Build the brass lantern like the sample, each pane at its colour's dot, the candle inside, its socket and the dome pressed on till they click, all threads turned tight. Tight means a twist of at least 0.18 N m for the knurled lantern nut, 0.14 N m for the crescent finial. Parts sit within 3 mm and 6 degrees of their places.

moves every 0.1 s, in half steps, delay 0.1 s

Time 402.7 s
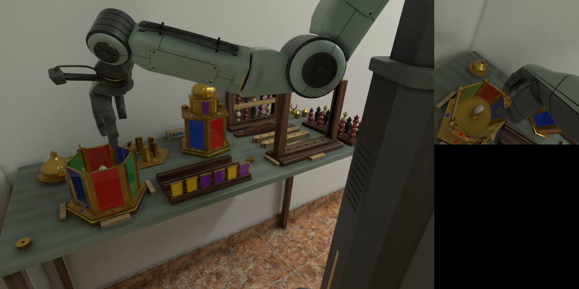C525 R436564398497600505449494586046t520523648i531588650m508588649r487549580e542520371

R498518599497502500500t500488500i500511500m500511500
R501522599t500488500i500511500m500511500
R504526599499502499500t500489500i500511500m500511500
R507530596499504499500t500489500i500511500m500511500
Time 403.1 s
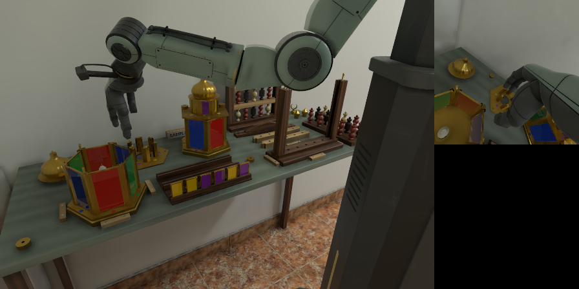C525 R436568420498600502450497587075t519508649i531602650m508603650r487548580e541519380

R508534589499502499500t500489500i500511500m500511500
R509538579499502499500t500489500i500511500m500510500
R510540563t500490500i500509500m500510500
R509540546500502500500i500506500
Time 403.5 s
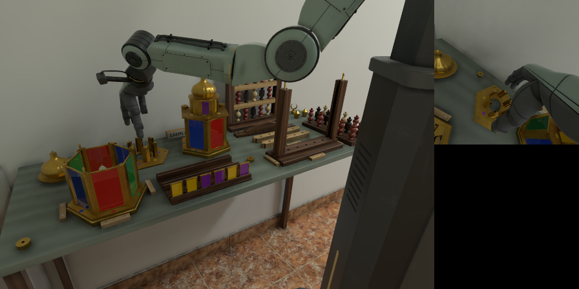C525 R438576439500600500452500588104t519494649i531617650m508616650r487548580e539517388

R505534530t500498500
R502528513
R502516504
hold
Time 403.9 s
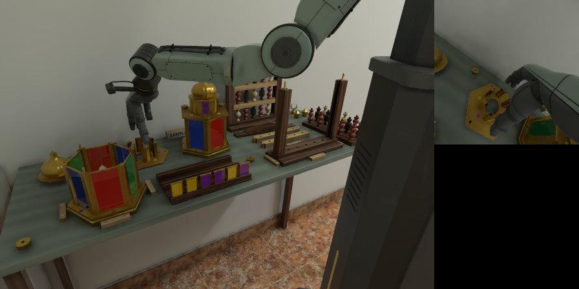C525 R439583444501600500452500588112t519490648i531622650m508621650r487548580e538516391

hold
hold
hold
R500516500
R500530500
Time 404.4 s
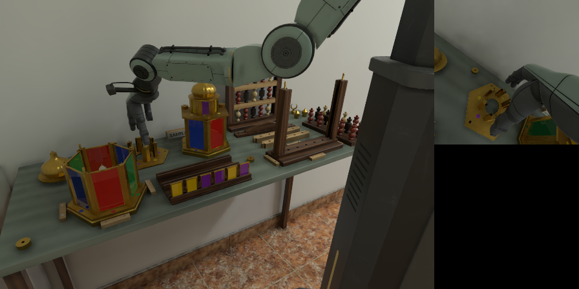C525 R439584445500600500452500588112t519490648i531622650m508621650r487548580e538516391

R501538501
R500538500499500501500
R500534500
R500524500
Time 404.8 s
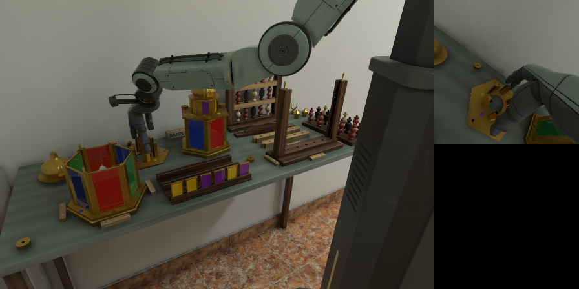C525 R439592445500600500452500588112t519490648i531621650m508621650r487548580e536515392

hold
hold
hold
Rt500502500i500499500m500498500
Rt500505500i500495500m500495500
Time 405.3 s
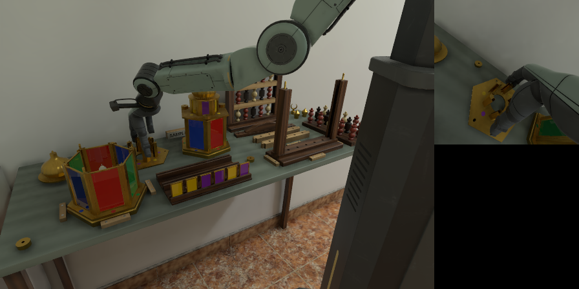C525 R439594445500600500452500588112t519490648i531621650m508621650r487548580e536514392

Rt500505500m500495500
Rt500505500i500496500m500495500
Rt500505500i500496500m500495500
Rt500505500i500496500m500495500
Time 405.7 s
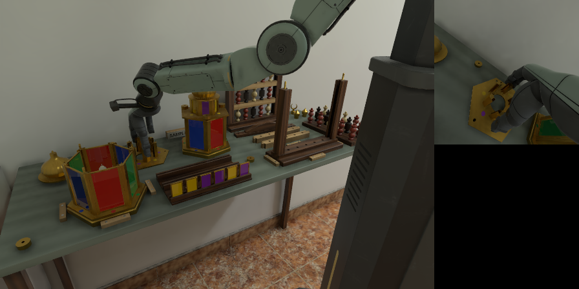C525 R439594445500600500452500588101t519496649i531616650m508616650r487548580e536514392

Rt500505500i500496500m500495500
Rt500505500i500501500m500499500
Rt500501500i500501500m500499500
Rt500510501i499495501m500495500r500500498
R500500500t501519501i499489501m500489500r500500496
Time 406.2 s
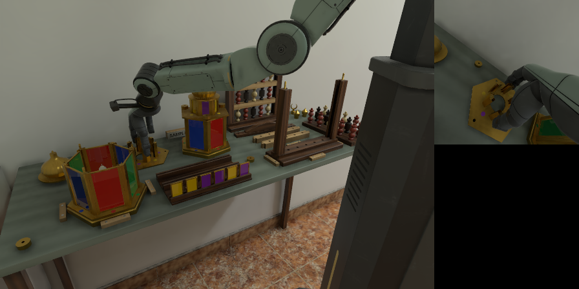C525 R439594445500600500452500588092t520502649i531614650m508612650r487548580e536514392

Rt501527500i499486501m500486499
Rr500500496
Rt501526499m500486499r500500497
Rr500500497
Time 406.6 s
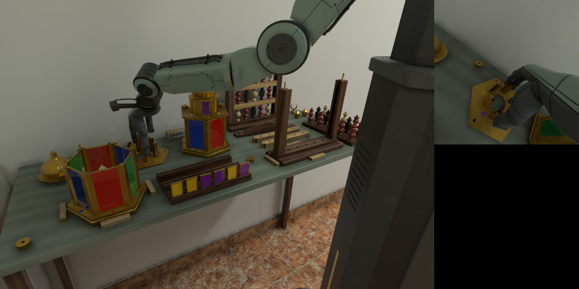C525 R439594445500600500452500588088t520504649i531611651m508610650r487548575e535514392

Rr500501497
Rr500501497
R500498500
R500478500r500501497
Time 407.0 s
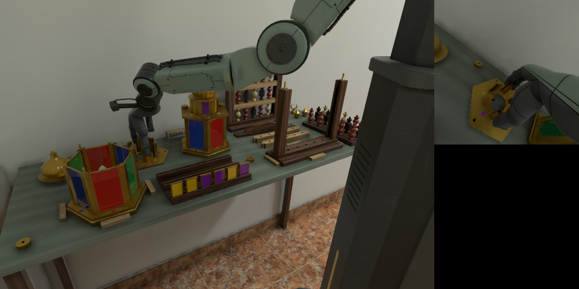C525 R439594445500600500452500588088t520504649i531611650m508610650r487549571e535514392

R500454500
R498426496
R501408490t500525499r500502499
R499400477
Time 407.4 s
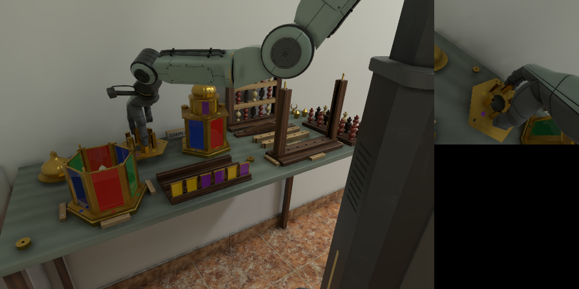C525 R439583444500600500453500588088t520504649i531611651m508610650r487550568e538516391

R494400465
R492410447
R492424430
R491440415
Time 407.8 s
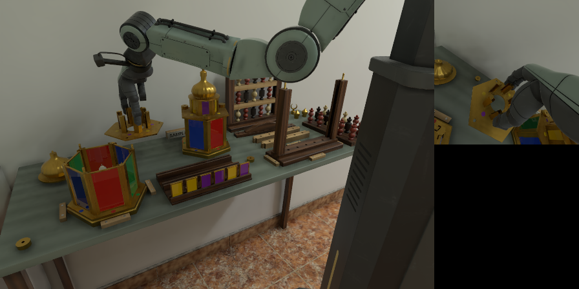C525 R438563435499600500452500588088t519504649i531611651m508611650r487552568e539517388

R491452407
R489466400
R489476397
R487486396
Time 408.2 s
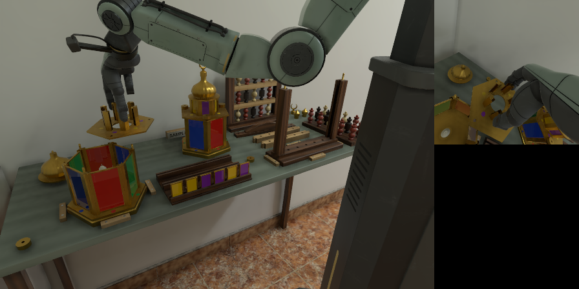C525 R436554414500600500453500588088t519504649i531611651m508610650r487552568e538517380

R487490399
R488496407
R490502420
R493508442
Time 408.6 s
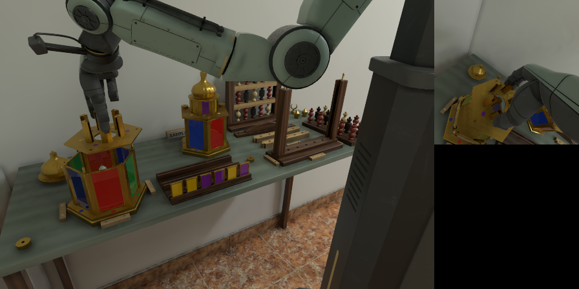C525 R433553393500600500453500588088t519504649i531611651m508610650r487552568e535516372

R497510465
R499506483
hold
hold
